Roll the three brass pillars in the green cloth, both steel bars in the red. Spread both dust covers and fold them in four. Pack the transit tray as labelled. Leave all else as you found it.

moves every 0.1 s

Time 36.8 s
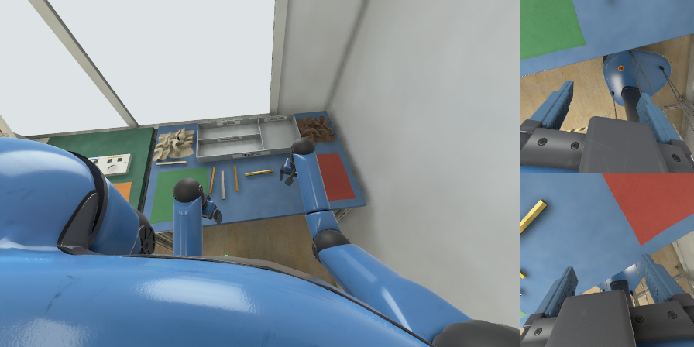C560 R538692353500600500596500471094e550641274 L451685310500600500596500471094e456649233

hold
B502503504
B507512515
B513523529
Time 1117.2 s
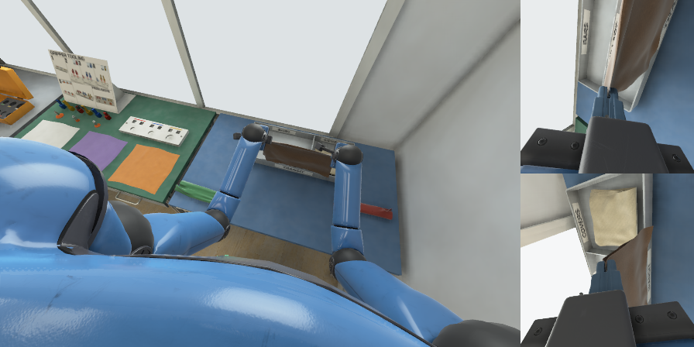C560 R582674375517580558477560423002e562647263 L507674397518580558476560424003e467647291

R505501517501501500500 L505501518501500500500
R505502515 L504503515
R504504512501500500500 L503504511501500499500
R503506509 L502505508
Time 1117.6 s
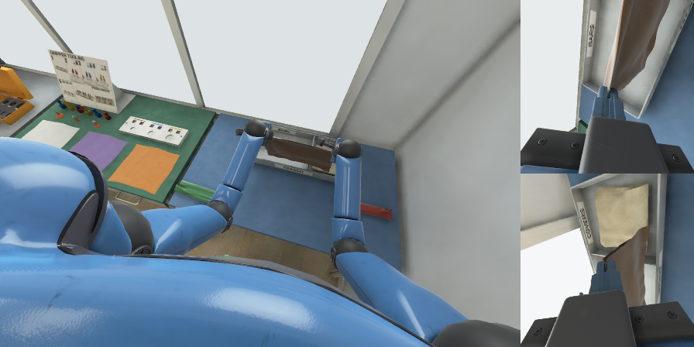C560 R584676381517579558477561424002e563644269 L509675404519579558477561424003e469645296

R502507505 L501507505
R501508503 L501508504
R501508502 L501508502
R500506501 L500506501
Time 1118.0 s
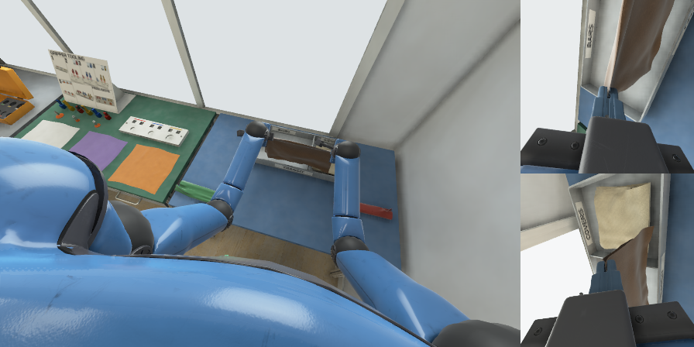C560 R585679383517579559477561424002e563643270 L510679405519579559477562425003e469644297

R500504500 L500504501
R500502500
L500500500
hold
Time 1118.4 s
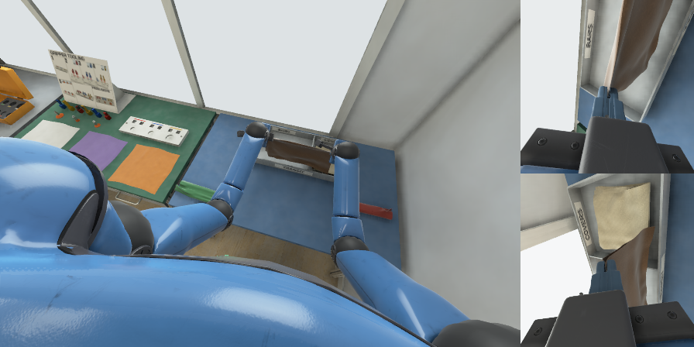C560 R584680383517579559477561424002e563643270 L510680406519579559477562425003e469644298

hold
hold
hold
hold
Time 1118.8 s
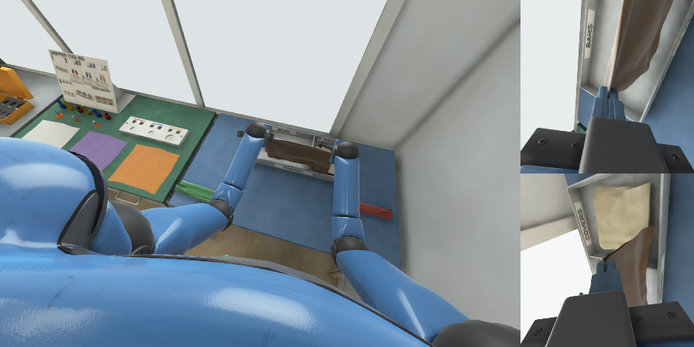C560 R584680383517579559477561424002e563643270 L510680406519579559477562425003e469644298

hold
hold
hold
hold
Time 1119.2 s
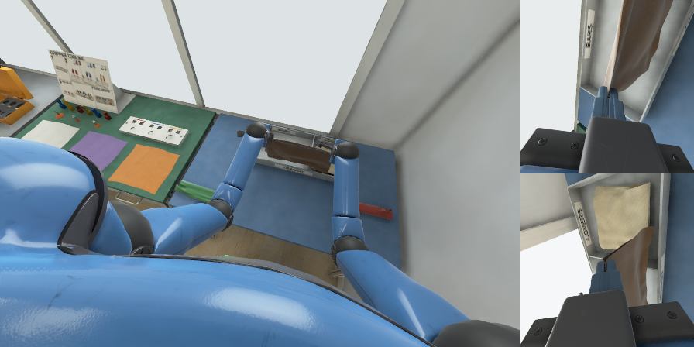C560 R584680383517579559477561424002e563643270 L510680406519579559477562425003e469644298

hold
hold
R500500498 L499500499
R499500497501500499500 L499501497
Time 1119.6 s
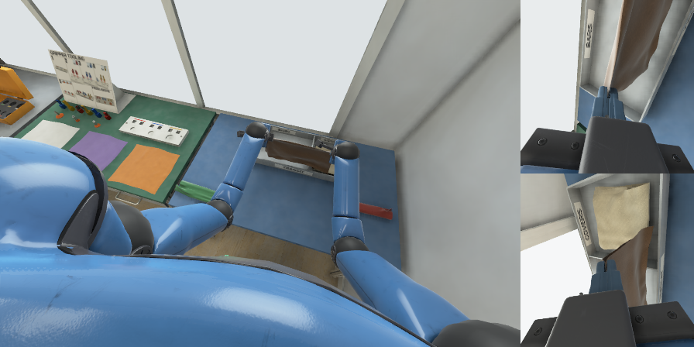C560 R584680383517579559477561424002e563643270 L510680405519579559477562425003e469644297

R499501494 L498501494
R498501492 L497501492501499500500
R497502489 L496502489
R496503487 L496503487501500500500
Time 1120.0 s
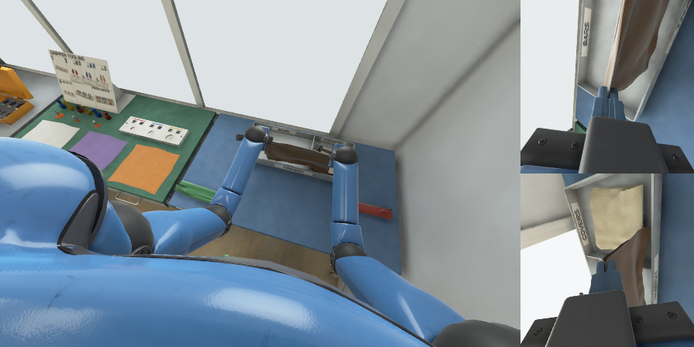C560 R583681379518579559477562425002e562645266 L508681401518578559478562425003e468646294

R496503486501500500500 L496503486
R496504486 L496503486501500500500
R496504485501500499500 L495504485
R496504485501500499500 L495505485501500500500
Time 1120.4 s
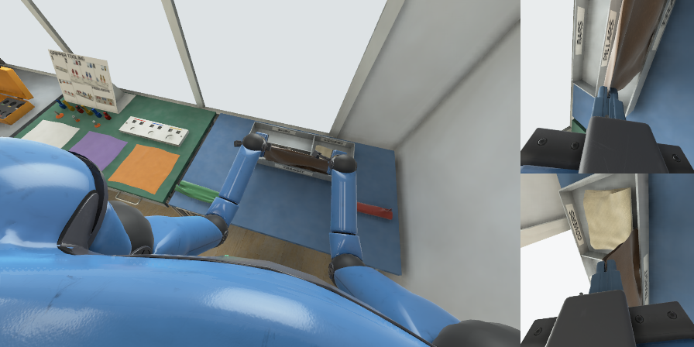C560 R581683372518578560478563426002e561648259 L507683395518578560477563426003e466649287

R496505485501500500500 L495505485
R496506484 L495506484501500500500
R495506484501500500500 L495506484
R495506485 L495506485501500499500
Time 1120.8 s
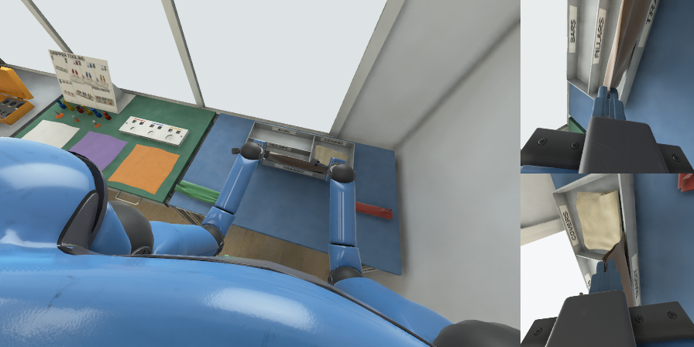C560 R579686366518577561478564426002e560650252 L505685388519577561477564427003e463651280

R496506485501500499500 L495506485
R496507485 L495507485501500500500
R495508485501500499500 L495508485502500500500
R496508485502500500500 L495508486
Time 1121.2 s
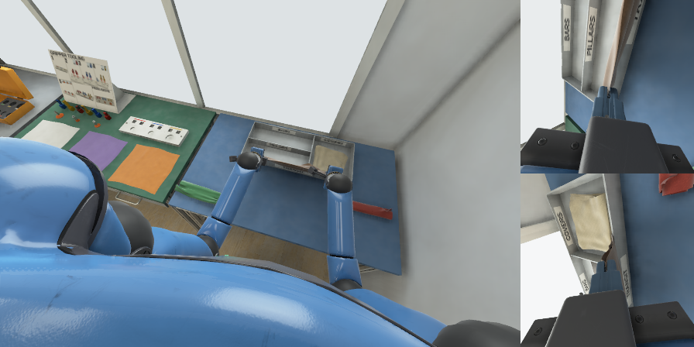C560 R577689359519576563479565427002e559652244 L502689382519575563478566428003e460652273

R496508485502500500500 L495508486501500499500
R496509485 L496508485502500499500
R496510485501500499500 L496509485
R496510486502500499500 L495510486502500500500
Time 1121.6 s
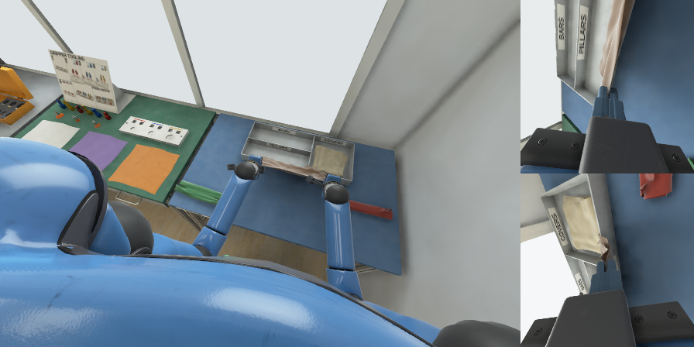C560 R575693353519574564479567429002e558653236 L501693375520574564478567429003e457653265

R496510486502500499500 L495511486
R496511485502500499500 L495511486502500500500
R496512485 L495512486502500499500
R496512486502501500500 L495512485
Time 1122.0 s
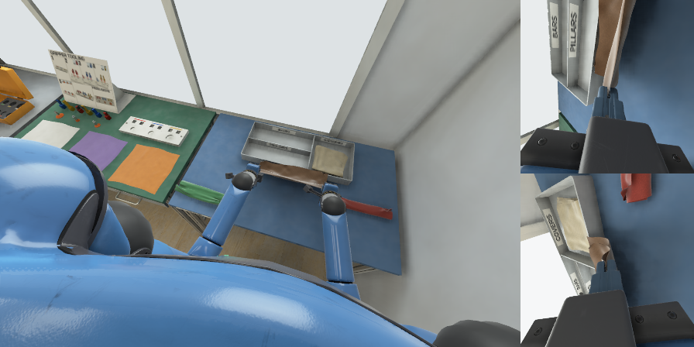C560 R573698346520572566479569431002e557653229 L499698369521572566479569431003e453653258

R496512486 L495512486502500500500
R496512486502500499500 L496512486502500500500
R496512485 L496512485502499499500
R496512485501500499500 L495512486
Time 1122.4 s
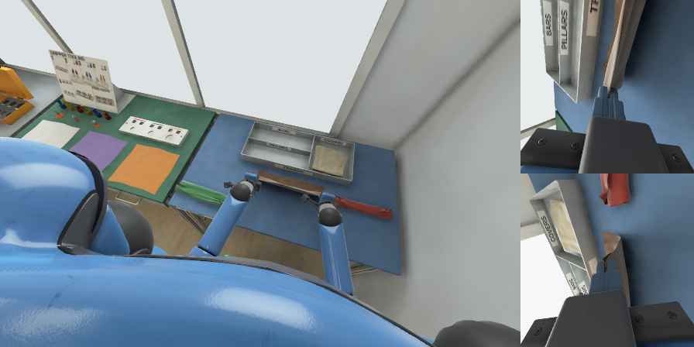C560 R572703340520571568480571432002e557653222 L497703363521570568480571433003e450653252

R496512486502500499500 L495512486501500500500
R496513486502500500500 L496512486502500500500
R496512486502500500500 L496512486
R496512485 L495513485501500499500
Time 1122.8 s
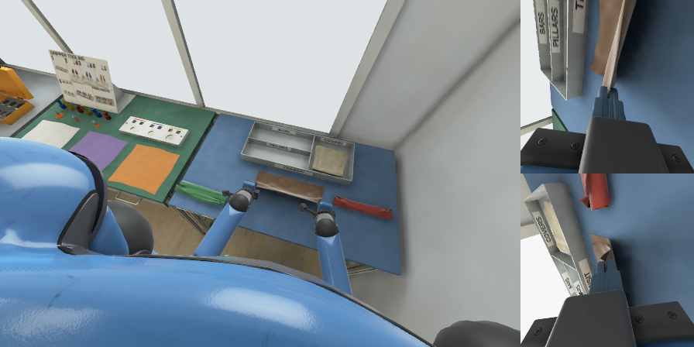C560 R570709334521569570480573434002e557652215 L495709356521569569480573434003e447652246

R496512485501500499500 L495512486502500499500
R496511486502500499500 L495511486
R496511487 L496511486501500500500
R496511487501500500500 L496511487502500500500
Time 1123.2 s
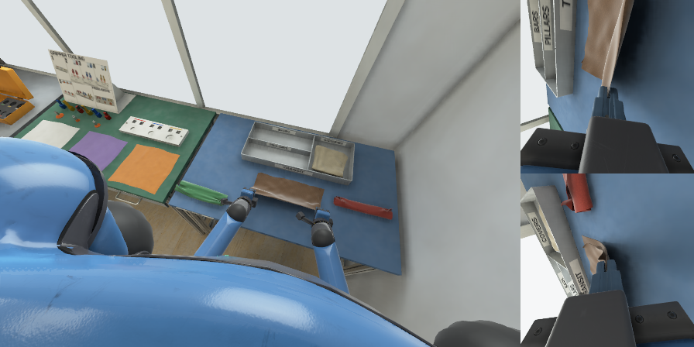C559 R568714328521567571481574436002e558652210 L493714350522567571480574436003e444651242

R497510487502500499500 L496510488502500499500
R497509487 L496509488
R496508488501500500500 L496508488501500500500
R497508489501500500500 L496508488502500500500
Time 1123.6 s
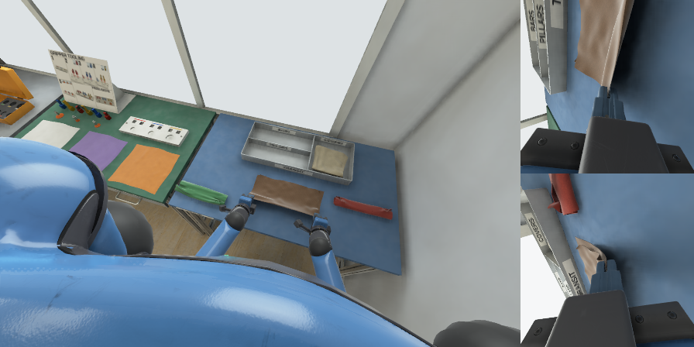C560 R566718322521566572481575437002e559651206 L491718345522565572481576437003e442650238

R497508490 L497508489
R497507490501500500500 L497507491
R498506491 L497506492
R499505493 L497505493
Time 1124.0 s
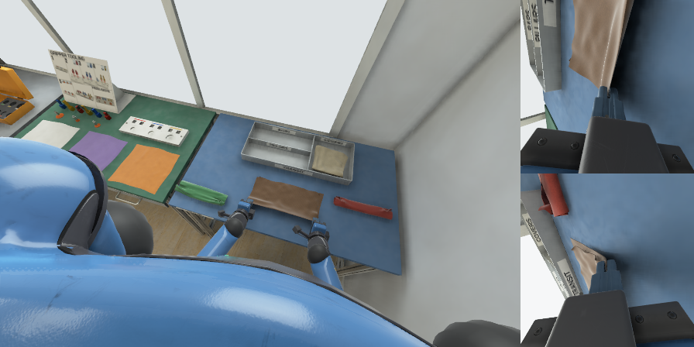C560 R565721318521565573481576438002e560650203 L490721341522565573481576438003e440649236

R499504495 L498504494501500500500
R499503496 L499503496
R499502497 L499502498
R499501498 L499501499
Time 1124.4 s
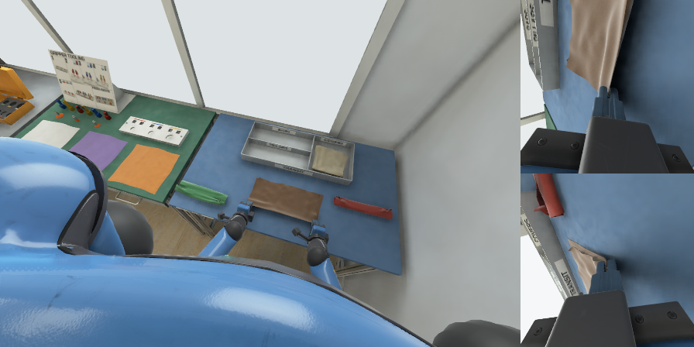C559 R565723317521565573481576438002e561650202 L490722339522564573481577439003e439649236

L499501499
hold
R501500500
hold
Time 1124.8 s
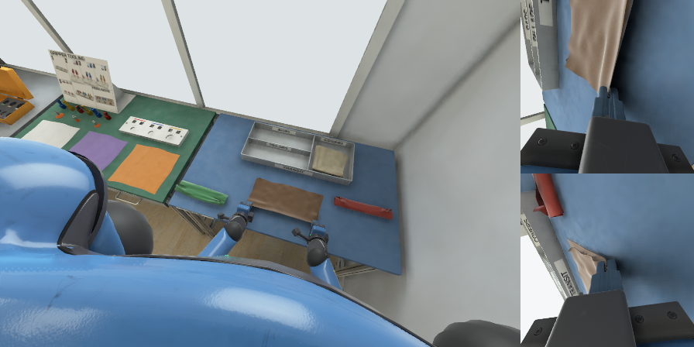C560 R565723317521565573481576438002e561649202 L490722339522564573481577439003e439649235

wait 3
R500499500
R500499501501501499510 L500499501500500500510
R501498501501501499507 L500498502500500500507
R501498502500500500513 L500497502500500500513
